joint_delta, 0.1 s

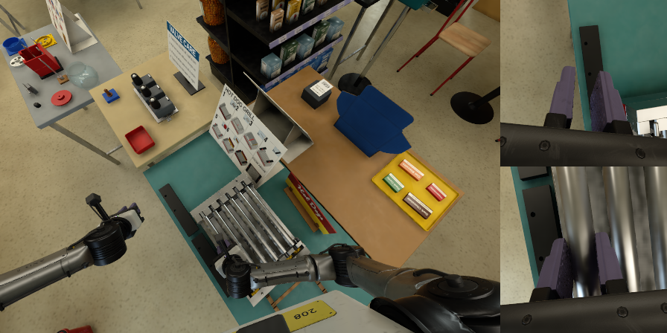R joints 3 11 -79 105 -25 -77 -119, 219 81 160, 53 21 -82, 36 -93 0, 25. L joints 76 67 -123 127 9 -59 -78, 417 330 300, 62 6 -78, 10 -100 0, 20. Torso joints 619. Base. Head -17 69. Camera 213 -16 942, 34 -11 -93, -29 -96 0

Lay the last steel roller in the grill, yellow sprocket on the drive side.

R499499498473496523513475 B500500500
